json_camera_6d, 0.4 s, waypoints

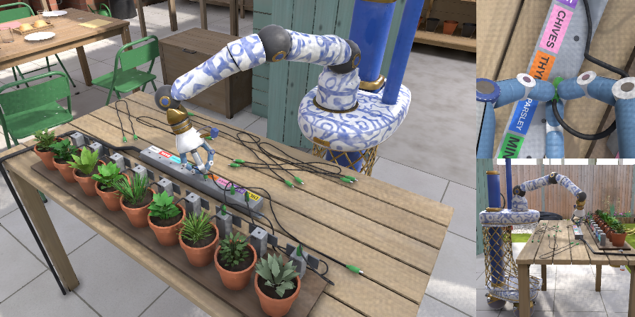R -103 42 1095, 38 84 38, -67 53 -51, 7, tips 0 -10 133, 10 5 133, -12 6 134. Base. Camera 736, -1 -81 -58
{"arm": {"position": [-0.103, 0.042, 1.095], "rotation": [0.637, 0.063, -0.768, -0.672, 0.533, -0.514], "gripper": 0.007, "thumb": [0.000, -0.010, 0.133], "index": [0.010, 0.005, 0.133], "middle": [-0.012, 0.006, 0.134]}, "base": [0.000, 0.000, 0.000]}

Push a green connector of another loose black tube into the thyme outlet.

{"arm": {"position": [-0.103, 0.044, 1.093], "rotation": [0.685, 0.191, -0.703, -0.688, 0.488, -0.537], "gripper": 0.000, "thumb": [0.000, -0.003, 0.128], "index": [-0.001, 0.000, 0.126], "middle": [-0.001, 0.001, 0.127]}, "base": [0.000, 0.000, 0.000]}
